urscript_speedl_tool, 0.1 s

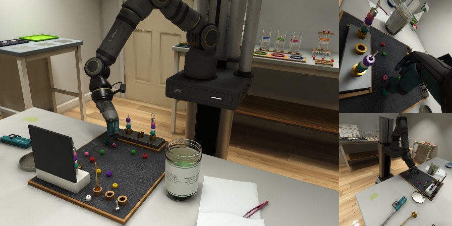R -155 414 751, 2 100 -5, 41 -5 -91, 11, tips 14 22 90, 14 56 92, 5 36 62. Base. Camera 1201, 2 40 92, 100 -4 0

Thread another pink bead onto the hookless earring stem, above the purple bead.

speedl(in_tool([0.001, -0.004, 0.072, 0.00, 0.00, 0.00]), a=5)
rq_move(220)
set_thumb([0.000, 0.000, 0.000])
set_index([0.000, 0.000, 0.000])
set_middle([0.000, 0.000, 0.000])
set_base([0.000, 0.000, 0.00])
